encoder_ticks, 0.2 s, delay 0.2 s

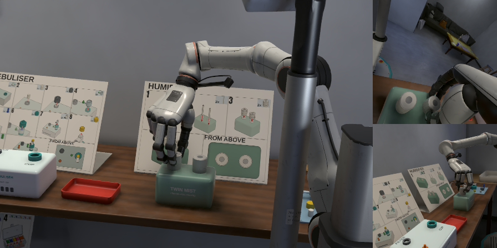R joints -33 22 77 -6 119 -155, 422 374 135, 0 0 -100, -84 54 0, 34, tips 19 36 176, 34 91 178, 9 92 178, -14 60 80, -31 60 72. Torso joints 281. Camera -992 379 688, 95 -2 -31, -1 -100 5
1669,2297,2929,1975,3397,285,34,19,36,176,34,91,178,9,92,178,-14,60,80,-31,60,72,281

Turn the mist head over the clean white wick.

1675,2274,2946,2005,3357,366,47,22,32,176,34,99,178,9,101,178,-14,58,86,-30,56,80,281
